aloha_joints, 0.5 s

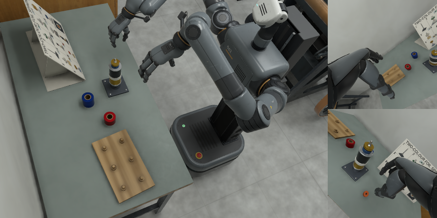R joints 71 112 -73 124 93 -43 21, 537 -371 969, 1 1 -100, 97 24 1, 27, tips 17 16 123, 26 76 125, 6 43 75, -13 40 67. L joints 110 49 -54 79 -101 103 -128, 534 13 1235, 0 0 -100, -100 0 0, 96, tips 17 13 122, 29 -106 123, 6 -107 125, -18 -107 121. Torso joints 559. Base. Camera 880 560 2058, -31 -40 -86, -90 41 14
[1.913, 0.862, -0.942, 1.384, -1.756, 1.789, -2.237, 1.00, 0.017, 0.013, 0.122, 0.029, -0.106, 0.123, 0.006, -0.107, 0.125, -0.018, -0.107, 0.121, 1.238, 1.948, -1.278, 2.164, 1.625, -0.748, 0.362, 0.28, 0.017, 0.016, 0.123, 0.026, 0.076, 0.125, 0.006, 0.043, 0.075, -0.013, 0.040, 0.067, 0.559, 0.000, 0.000, 0.000]

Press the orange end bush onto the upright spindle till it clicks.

[1.914, 0.863, -0.942, 1.386, -1.756, 1.789, -2.236, 1.00, 0.017, 0.013, 0.122, 0.029, -0.106, 0.123, 0.006, -0.107, 0.125, -0.018, -0.107, 0.121, 1.028, 1.926, -1.408, 2.166, 1.296, -0.483, 0.566, 0.29, 0.017, 0.016, 0.124, 0.026, 0.077, 0.125, 0.006, 0.044, 0.074, -0.013, 0.040, 0.066, 0.559, 0.000, 0.000, 0.000]
